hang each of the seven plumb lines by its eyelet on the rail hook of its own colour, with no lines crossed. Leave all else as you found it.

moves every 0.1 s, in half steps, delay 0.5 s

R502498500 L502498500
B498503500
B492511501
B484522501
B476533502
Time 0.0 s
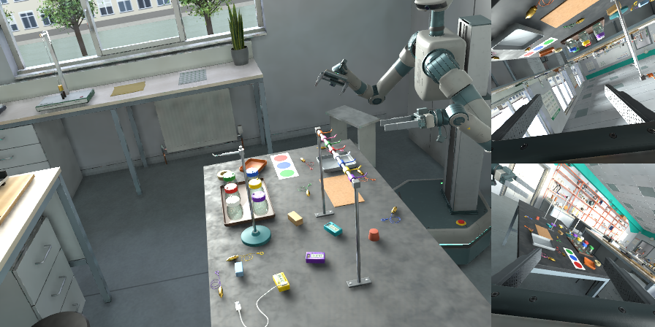C527 R583680778460507409415461535128e669731866 L610674629401507514485472405128e740723634

B469541502
B465547503
B462551503
B462552503
B463550503
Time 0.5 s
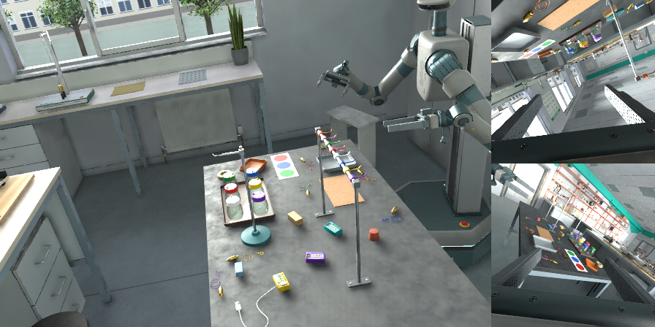C527 R586681772460507409414461535128e671731861 L613673623401507514485472405128e743723630

L502498502 B466546503
B471540502
B478531501
B485520501
B493509501
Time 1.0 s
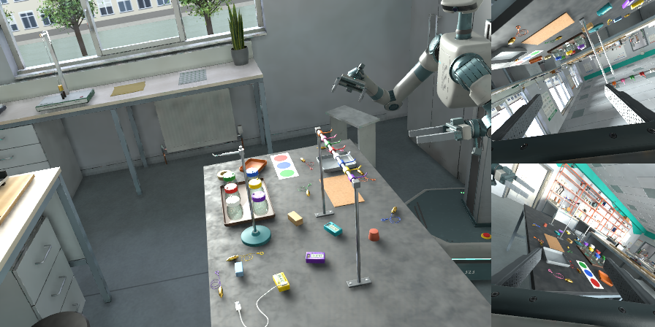C527 R599680745461507408414461534128e684731833 L628674595401507513486472405128e758723603

hold
hold
hold
hold
hold
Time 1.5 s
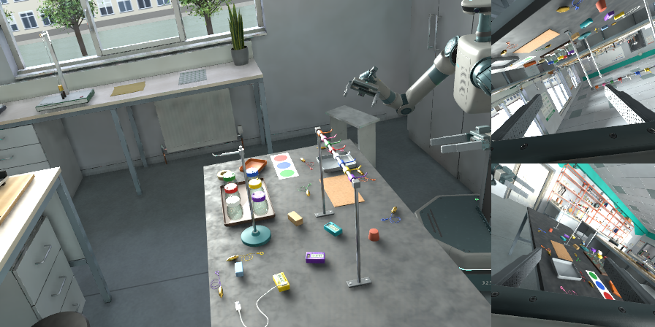C527 R610680722461507408414461533128e694731812 L640674573401507512486472405128e770723582

hold
hold
L488500502491498495460
L471504502479496489460
L443512505465494480460
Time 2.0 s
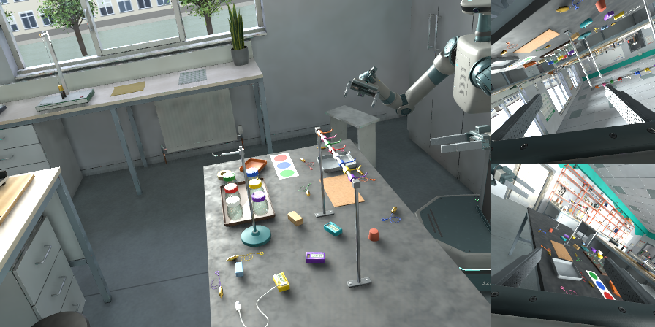C527 R610680722461507408414461533128e694731812 L640674573401507512486472405128e770723582

L416520505451494474460
L388524507444494469460
L368528506441494465472
L355530506441496463500e334384369
L353530506443498461500e327362378
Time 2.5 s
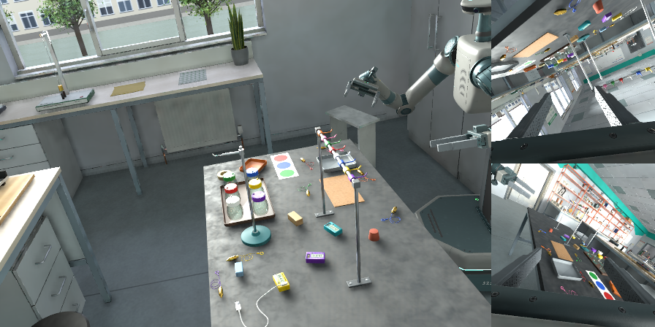C527 R610680722461507408414461533128e694731811 L637674573401511510486467407088e769722579

L359530507447502462500e325362404
L370528506451504464500e328368431
L394522504458504469500e357386454
L429514501471504477500e403410471
L462506500482502485500
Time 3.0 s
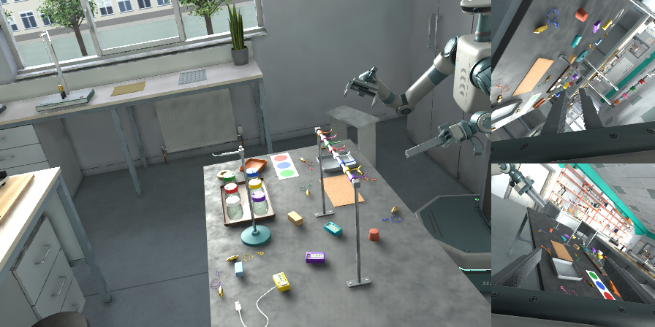C527 R610680722461507408414461533128e694731812 L613680575406535499478438425024e746708557

L478504501491502491500
L483502503493502493500e473464492
L481504503493502495500e475470494
L481502505493502495500e472470496
L481502505493502495500e472466496
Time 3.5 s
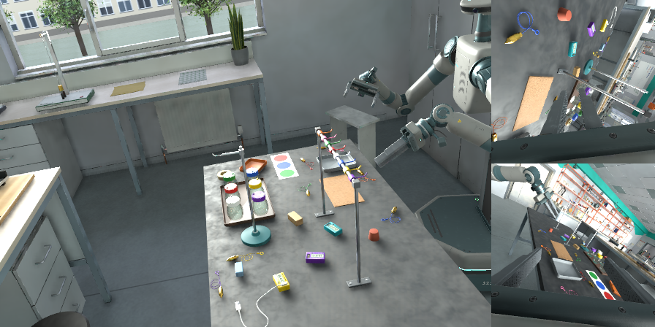C527 R610681722461507408414461533128e694731812 L589686576415552488462425446024e715683543

L483500503493502493500e475464494
L483502503493502493500e477454492
L483502503493502493500
L483502503493502495500
L481502507495502495500e472434496
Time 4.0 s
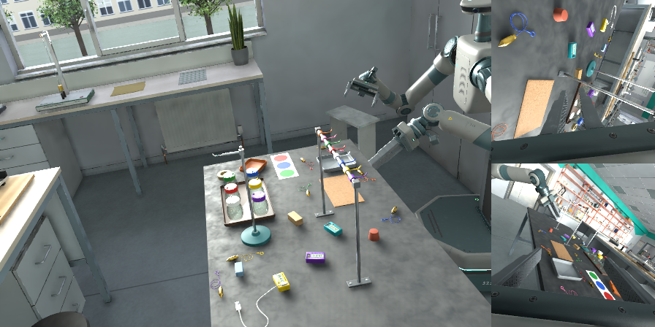C527 R610680722461507408414461533128e694731812 L585687576418555486457424451024e709676541

L480502509495504495500e470438499
L483502503495502495500e476442498
L483504495491502493500e464506511
L475510502488502488500e441578527
L466514513486506484500e421618542
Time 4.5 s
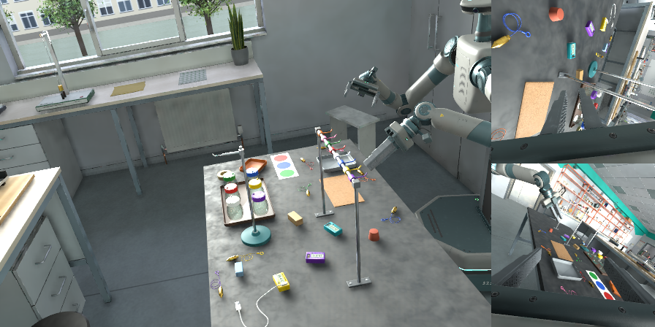C527 R610680722461507408414461533128e694731812 L581688577420558484453424455024e704666540

L458516522484506483500e410604549
L456514524482508483500e409578551
L455516528482508483500e409560553
L445526540478510474500e386558571
L432540558471512467500e360552594
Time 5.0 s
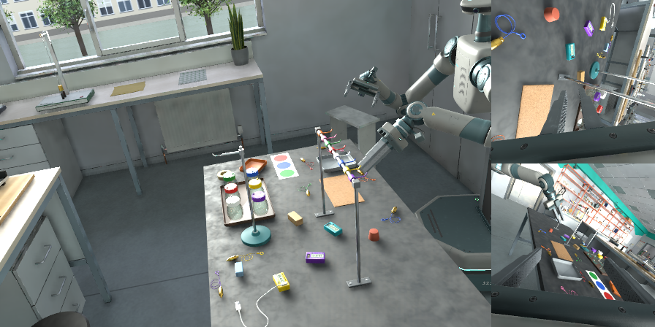C527 R610680722461507408414461533128e694731812 L576690577424562481449424460024e698661541

L422552583466518458500
L420558601463522452500
L420562613464524448500
L421564617466526446500
L421566617468528446500
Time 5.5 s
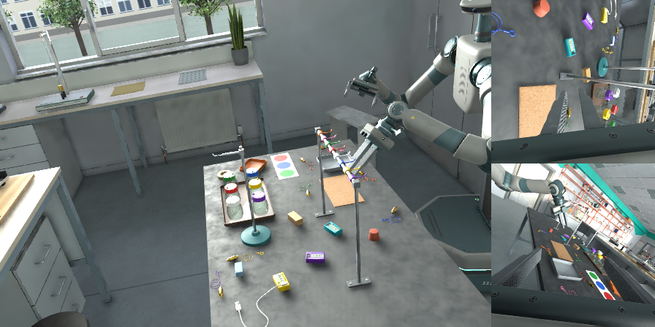C527 R610680722461507408414461533128e694731812 L566694582432570477436428473024e680678551

L422568615470528445500
L429564606474528445500
L437556593478528448500
L450544575483526453500
L463534555488522460500
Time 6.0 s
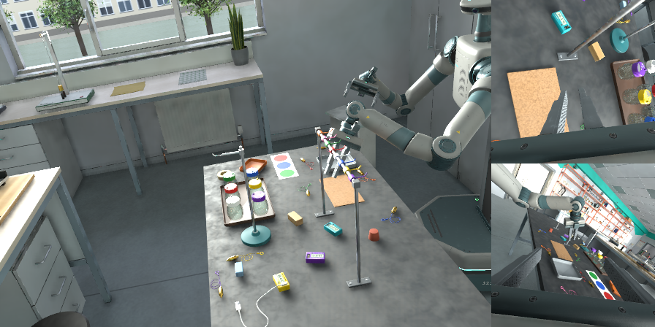C527 R610680722461507408414461533128e694731812 L550708602454583468412452500024e649684577

L478522537492516470500
L489514521497510483500
hold
L502504500
hold
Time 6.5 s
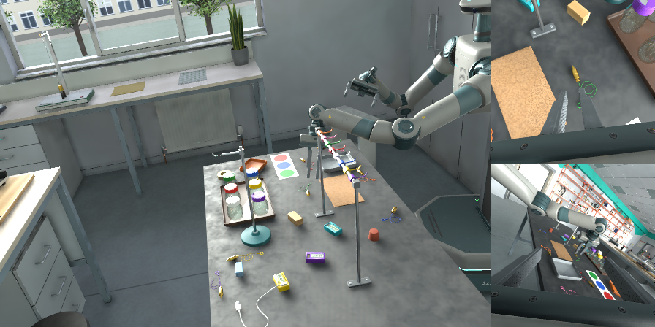C527 R610680722461507408414461533128e694731812 L536720622480589460403489523024e626676611

hold
hold
hold
hold
L504496499
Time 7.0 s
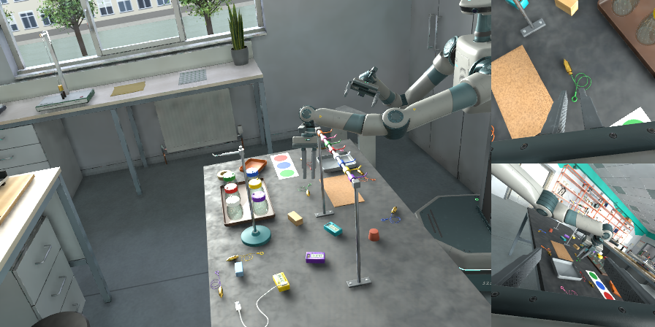C527 R610680722461507408414461533128e694731812 L533722625487590458404500529024e621671624

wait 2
L504498501
L504498501
hold
L504498501
L502512500
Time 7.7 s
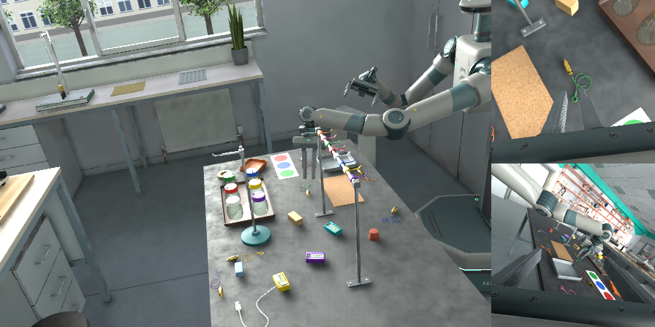C527 R610680722461507408414461533128e694731812 L533722625487590458404500529024e622671623

L502528500
L502536500
L502534498
L502522498
L502514498
L502506500
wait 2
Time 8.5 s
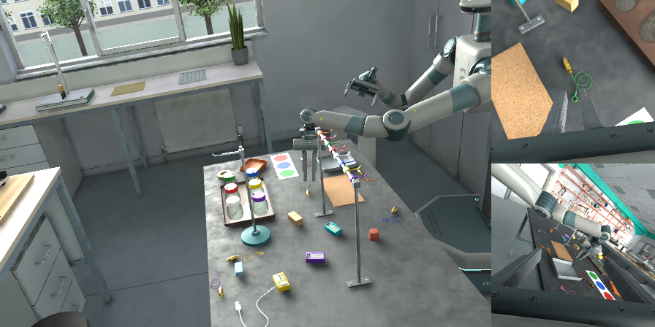C527 R610680722461507408414461533128e694731812 L534726625487590458404500529024e622673624

hold
L504500501
hold
hold
L502502500500500500494
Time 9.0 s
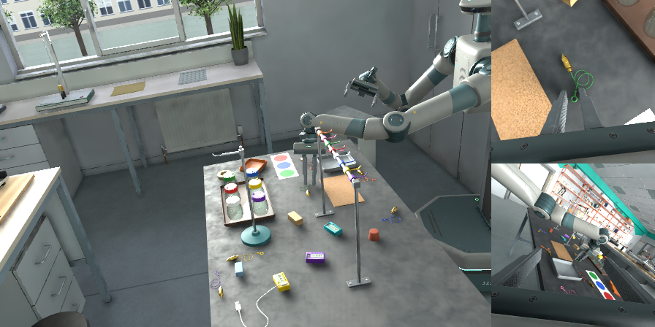C527 R610680722461507408414461533128e694731812 L533729625487590458404500529024e622675624

hold
L502502500500500500494
hold
L502502500500500500495
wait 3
L502484500500500500490
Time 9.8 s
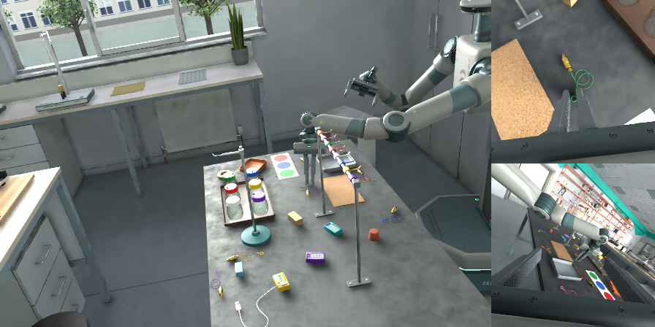C527 R610680722461507408414461533128e694731812 L534729625487590458404500529013e622675625

L502462498e494474499
L500426490
L500392476
L498364459502496502500
L496348445503492507500
L493338438507488509500
L494334434508484513500
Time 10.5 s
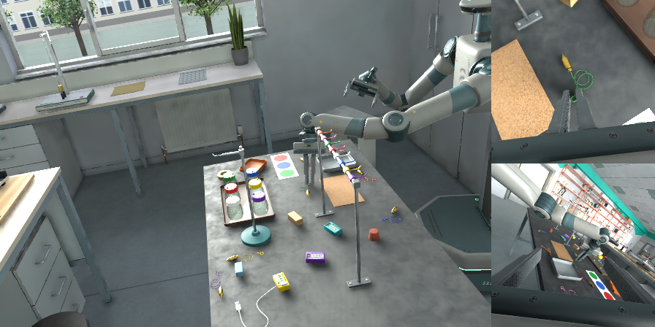C527 R610681722461507408414461533128e694731812 L533728625487590458404500529012e622674625

L495334443508480515500
L497334455507480517500
L498338473507478517500e502392512
L502344488509478518500
L503348496510478516500
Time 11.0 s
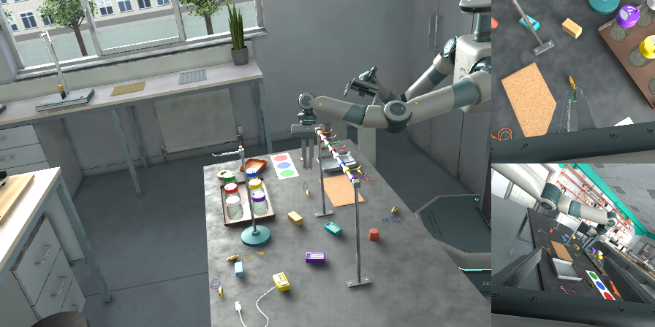C527 R610680722461507408414461533128e694731812 L532702617486590459403497526012e621660619

L504354501510480516500
L504366501510480516500
L508382499510478516500
L515398492510478516500
L527410484510478516500
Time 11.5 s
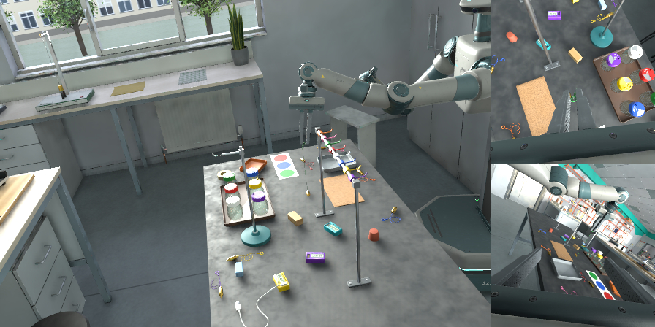C527 R610680722461507408414461533128e694731812 L531670609482591463402485511012e621640618

L541426470512480516500
L555440456512480516500e518514412
L570458442514478516500e534516372
L582474430514478514500e556504347
L594488417514478512500e574502335
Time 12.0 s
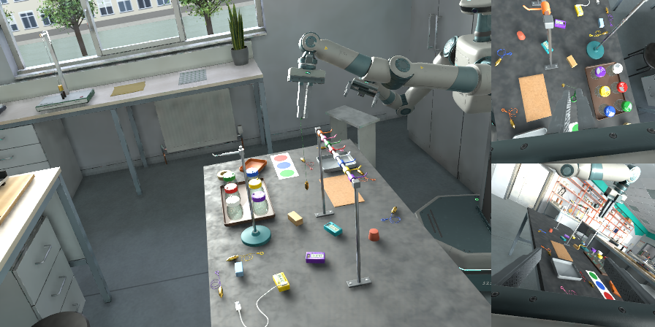C527 R610680722461507408414461533128e694731812 L531644608478592467403475495012e623619626

L600500404517480511500e583504341
L598504390517480511500e592504352
L589504380517480511500e595496369
L574502372517480511500e592494391
L561502368517480511500e578502413
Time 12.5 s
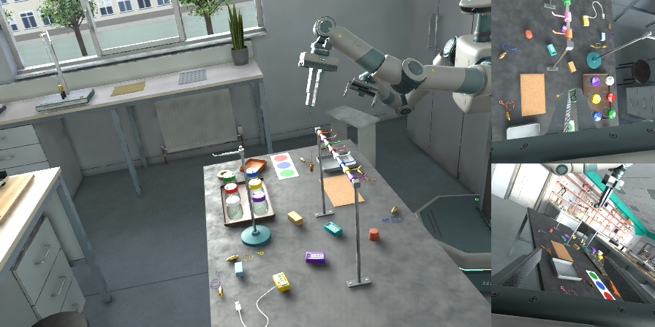C527 R610680722461507408414461533128e694731812 L541631599471591470409464478012e628620606

L538504370517478511500e556508440
L518506373514478512500e534510461
L500510385514478512500e522508477
L490516397512480512500
L485520417510482512500
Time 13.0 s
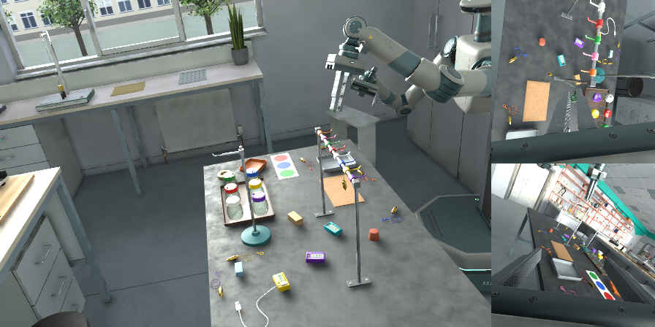C527 R610680722461507408414461533128e694731812 L558631577467591474417459462012e647620576

L482524434509486509500
L481522455
L480520471
L484514485
L491508495
